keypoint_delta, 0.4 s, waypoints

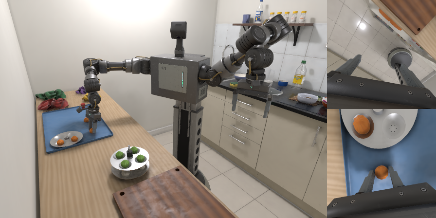R -453 617 1102, -15 98 -14, -71 0 70, 41. L 346 323 731, 0 100 0, -82 0 57, 110. Base. Camera 643, 0 39 92, 100 0 0

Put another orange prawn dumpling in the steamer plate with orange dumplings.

R500501500496499505504499496 L500500500
